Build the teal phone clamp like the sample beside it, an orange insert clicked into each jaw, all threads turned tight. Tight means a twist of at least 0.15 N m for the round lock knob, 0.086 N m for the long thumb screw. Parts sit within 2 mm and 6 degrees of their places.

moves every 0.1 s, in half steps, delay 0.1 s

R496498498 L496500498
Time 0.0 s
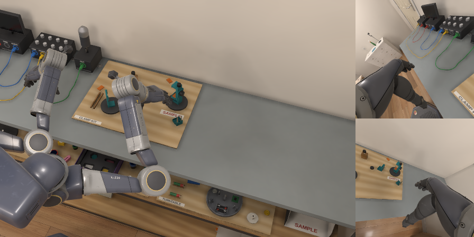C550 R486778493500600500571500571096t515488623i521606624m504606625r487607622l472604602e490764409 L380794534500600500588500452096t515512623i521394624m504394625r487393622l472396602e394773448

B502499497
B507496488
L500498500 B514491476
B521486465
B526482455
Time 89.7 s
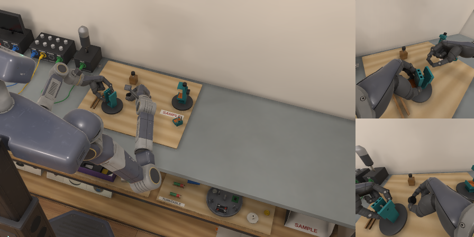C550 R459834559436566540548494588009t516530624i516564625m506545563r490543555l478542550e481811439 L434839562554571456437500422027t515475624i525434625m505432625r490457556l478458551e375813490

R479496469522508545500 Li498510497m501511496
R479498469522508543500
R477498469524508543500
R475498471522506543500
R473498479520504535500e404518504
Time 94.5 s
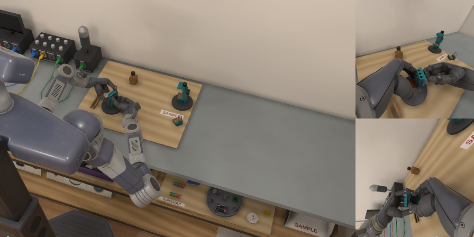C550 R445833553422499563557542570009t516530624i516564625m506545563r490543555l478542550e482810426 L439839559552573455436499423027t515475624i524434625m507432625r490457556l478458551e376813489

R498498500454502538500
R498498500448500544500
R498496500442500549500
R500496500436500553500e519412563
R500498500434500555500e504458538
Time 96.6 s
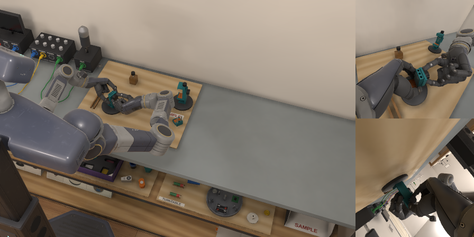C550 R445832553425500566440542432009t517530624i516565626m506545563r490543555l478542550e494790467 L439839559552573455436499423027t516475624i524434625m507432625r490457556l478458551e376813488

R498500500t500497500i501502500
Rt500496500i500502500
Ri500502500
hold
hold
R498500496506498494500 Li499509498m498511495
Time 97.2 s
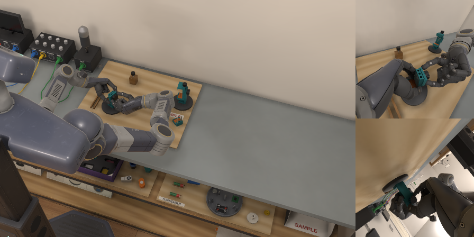C550 R445832554425500566440542432016t516526624i516568626m506545563r490543555l478542550e493791467 L439839559552573455436499423027t516475624i524434625m507432625r490457556l478458551e376813488

R498500494525496479500
R500500494544496462500m500499503r500499502l500499501
R500500494560498447500m500499506r500498506l501498505e530490445
R500500496569500441500t499499500m500500506r500499504l500499504
R498498498573500439500m500500506l500499502e519500435
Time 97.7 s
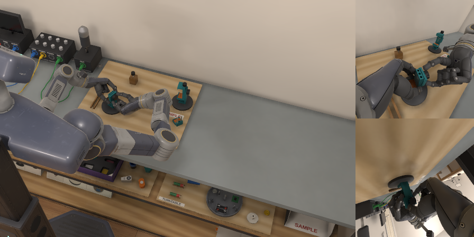C550 R445833553423500564453569444016t516526624i516569626m506544565r490542557l478541551e498789459 L439839559552573455436499423027t516475624i524434625m505432625r490457556l478458551e376813488

R498498498573500439500r500500502l500500502
R498498500573500439500e505508442
R498498500573500439500
R498498500573502439500i499500499m500500501r500500502l500500502e492516454
R500498500573502439500m500500502
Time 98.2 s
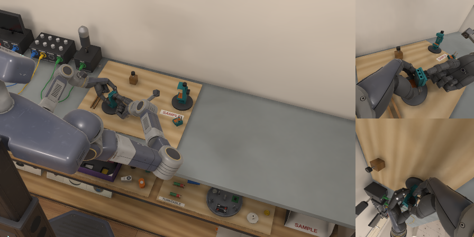C550 R446833553423500564513598515016t515525624i516569626m507544572r490542562l478540556e500791441 L439839559552573455436499423027t516475624i524434625m505432625r490457556l478458551e376813488

R498498500573500439500i499500500r500500502
R498498500573500439500r500500502l501500501
R498498500573500439500
R498498500570500443500r500499501l501500501
R498498498560502451500m500500501r500499501l500499501
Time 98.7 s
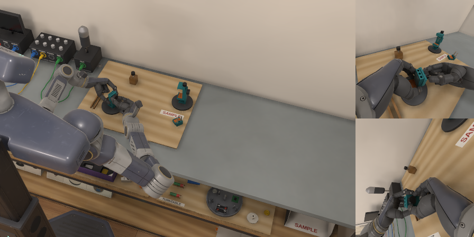C550 R446832553423500564555551566017t515525624i515569626m507543573r490541565l478540558e492802431 L439839559552573455436499423027t516475624i524434625m505432625r490457556l478458551e376813488

R498498498546502462500
R498500498525500481500
hold
R500498500 Lt500479494m501510497
hold
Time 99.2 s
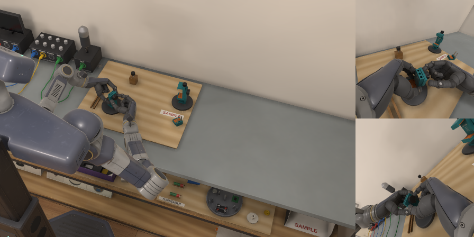C550 R445833553423500564564499577016t515525624i515569626m507543574r490540566l478539559e488806432 L439839559552573455436499423027t516475624i524434625m505432625r490457556l478458551e376813488

hold
R500498500498498500500i500497500
R502498502496496500500t500504501i500494500
R500498502i500494500
R498498500496500502500t500504500i501494500
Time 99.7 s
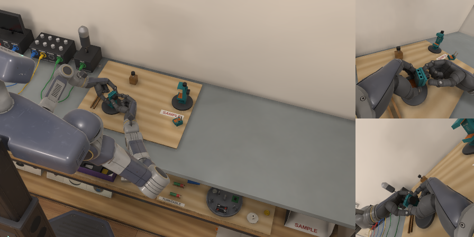C550 R446832553422501563563501578014t515526624i515567626m507543574r490540566l478539559e489805433 L439839559552573455436499423028t516475624i524434625m507431625r490457556l478458551e376813488

R498498500481500515500t500500499
R498500500463500530500t500508498i501493498m500500499
R498500498450500540500t502515496i502487495m500500497r500500497l501501498
R498498498442500547500t503520495i502483494
R496498500444500543500m500500497r500500497l501501497
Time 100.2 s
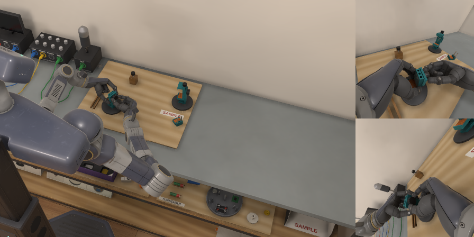C550 R446832553422501563559533573010t514528624i516562625m507543573r490540565l478539559e493801432 L439839559552573455436499423028t516475624i524434625m507431625r490457556l478458551e376813488

R496498500452500536500m500500497r500500497
R498498498457500532500m500500497l500500498e544434544
R500500498463500530500m500500497r500500497l500500498e536438542
R498500500469500525500
R498498498477500517500m500500497r500501497l500501498
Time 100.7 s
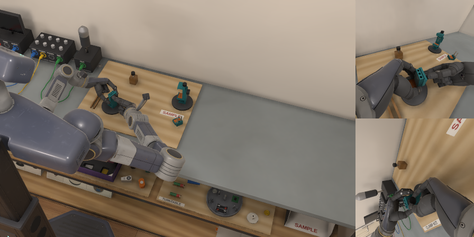C550 R446832553422501563539579547010t514529624i515562625m507544568r490540560l479540555e503787440 L439839559552573455436499423028t516475624i524434625m507432625r490457556l478458551e376813488

R498498498488500509500
Rm500500497r500501498l500501498
hold
R498498498500500500500t504518494m500501498r499501498l500501498
Rt503514496i502487496r500501499l500500499
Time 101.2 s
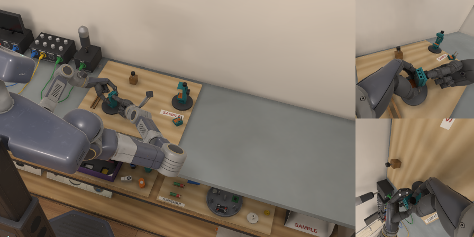C550 R446832553422501562532587538010t514529625i515562626m507544564r490541557l478541552e504785442 L439839559552573455436499423028t516475624i524434625m507431625r490457556l478458551e376813488

Rt501505499i501496499m500500501r500500501l500500501
Rt499499500i500501500
Rt500498500i500502500
R498498500t500497500i500503500
Rt500496500i500503500
Ri500504500m500499503r500500502l501498503
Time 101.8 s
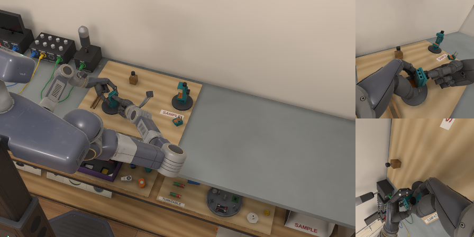C550 R446832553422501562531587538014t515526625i515566626m507544565r490542558l478542552e504785442 L439839559552573455436499423028t516475624i524434625m507431625r490457556l478458551e376813488

Rt500499500i500502500m499500506r500500504l500499503
Rm499500506r500499503l501498505
Rm500500502r500500502
R498500498502500498500m500500502r500500502l501499503
R498500498517500485500m500500502r500500502l500500502
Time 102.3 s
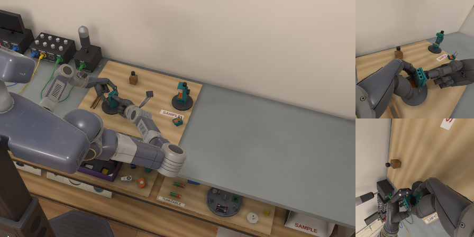C550 R446832553422501562531587538017t515524625i515569626m506543571r490541562l479539557e504785442 L439839559552573455436499423028t516475624i524434625m507431625r490457556l478458551e376813488

R498498500535500472500r500500502e485532479
R496496500550500462500t501501500m500500502r500500502
R498498498558500455500m500500502
R498498498562500451500t500501500r500499501
R498500498562500449500r500499501
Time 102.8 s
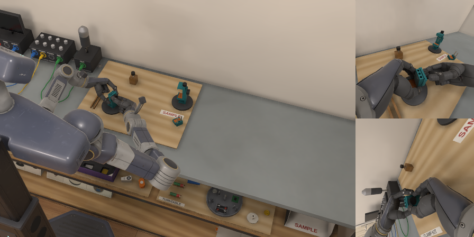C550 R446832553422500563549562561017t515524625i515569626m506543573r490541565l479539559e497797434 L439839559552573455436499423028t516475624i524434625m507431625r490457556l478458551e376813488

R498500498556500455500
R498498500544500464500
R496498500527500479500
R498498498
hold
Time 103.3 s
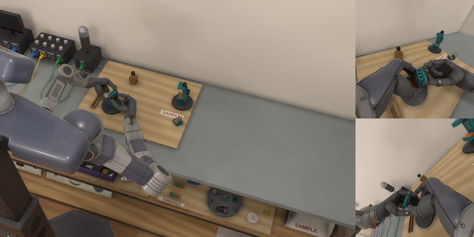C550 R446832553422501563563501578016t515525625i515569626m506543574r490540566l479539559e490804434 L439839559552573455436499423028t516475624i524434625m507431625r490457556l478458551e376813488

hold
R496498500500502498500t500504500i500495500
R496498498500506496500t500506500i500494500
R496498498i500493500
R498498498496502502500t500501499i500497499
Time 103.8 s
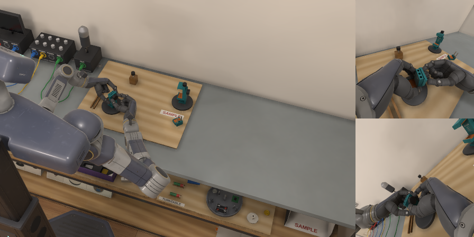C550 R445832553423502564564500577012t515528625i515566626m506543574r490540566l479539559e489806432 L439839559552573455436499423028t516475624i524434625m507431625r490457556l478458551e376813488

R498498500481500517500t501507498i501491497m500500499l500500499
R498500500461500532500t501514496i502486495m500500497r500500497l500500497 L498500498
R498500500446502546500t502518495i502482494l501500497
R498498498434502555500m500500497r500500497
R498498498432502555500t503518495i503484495m500500497r500500497l501501498e504496506
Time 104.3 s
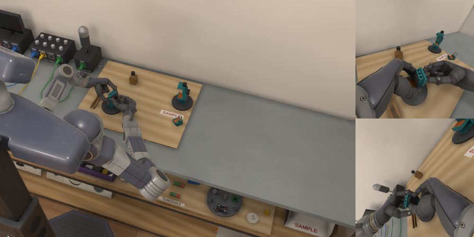C550 R445832553424502565563527573010t514528624i515563625m506543572r490540564l478539557e489805430 L439839559552573455436499423028t516475624i524434625m507431625r490457556l478458551e376813488

R498500498436500553500m500500497l501501498
R498500498438500551500m500500497r500500497l500500498e528474539
R498500500438502551500m500500497r500500497l500500498
R498500500438502551500
R498500498438500551500m500500497r499501498l500501498e522472553
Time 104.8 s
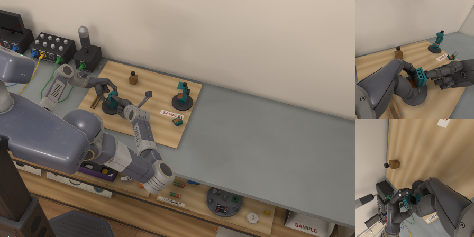C550 R445832553424502565527592529009t514529624i516563625m507544567r491540559l479540554e493801436 L439839559552573455436499423028t516475624i524434625m507431625r490457556l478458551e376813488

R500500498438500551500
R500500500438500551500
R498500500436502553500t504517495m500501498r500501499l500501499
R498500498436502553500e495484562
R500500498436500553500
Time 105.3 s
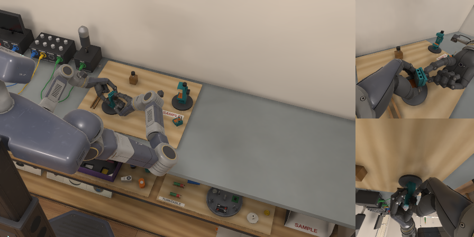C550 R445832553424502565482596476009t514530624i516563626m507544564r490541557l479541552e496795451 L439839559552573455436499423028t516475624i524434625m507431625r490457556l478458551e376813488

R500500498438500553500r500501499
R500500498446502544500
R500500496458502536500
R500500496477500521500
R498500498492500506500
